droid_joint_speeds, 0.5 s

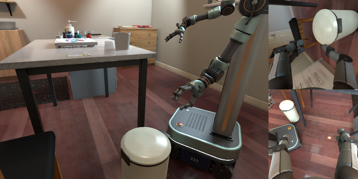R joints -15 45 89 95 -65 -1, 399 -327 780, 26 70 -67, 94 -33 3, 126, tips 0 -75 146, 12 74 147, -12 74 147. L joints -32 -3 52 -114 -49 147, 118 368 550, 49 68 -55, -45 -34 -83, 49, tips 0 34 145, 12 -32 146, -12 -32 146. Torso joints 722. Camera -26 1046 896, 47 -79 -39, -86 -52 2

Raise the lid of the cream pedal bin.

[-0.01, 0.01, 0.01, 0.01, 0.01, 0.01, 0.00, 0.000, 0.000, 0.000, 0.000, 0.000, 0.000, 0.000, 0.000, 0.000, -0.01, 0.00, 0.01, 0.01, 0.00, -0.01, 0.61, 0.000, 0.000, 0.000, 0.000, 0.000, 0.000, 0.000, 0.000, 0.000, -0.090]
